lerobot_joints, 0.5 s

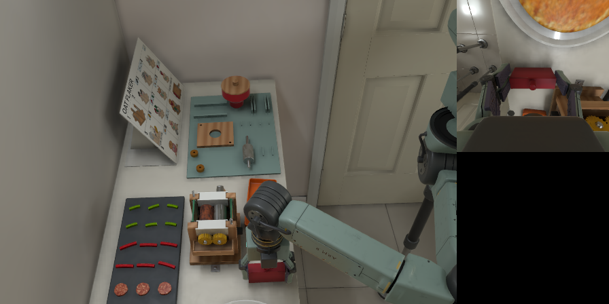R joints -71 98 80 113 79 96 55, 660 105 799, 0 0 -100, 99 -14 0, 81. Torso joints 529. Camera 781 599 1728, -8 -68 -73, -98 17 -5
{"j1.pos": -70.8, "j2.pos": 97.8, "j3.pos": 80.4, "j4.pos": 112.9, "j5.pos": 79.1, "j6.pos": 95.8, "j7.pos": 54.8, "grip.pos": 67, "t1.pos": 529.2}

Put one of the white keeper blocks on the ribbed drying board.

{"j1.pos": -70.9, "j2.pos": 97.7, "j3.pos": 80.6, "j4.pos": 113.1, "j5.pos": 79.3, "j6.pos": 95.6, "j7.pos": 54.8, "grip.pos": 81, "t1.pos": 528.9}
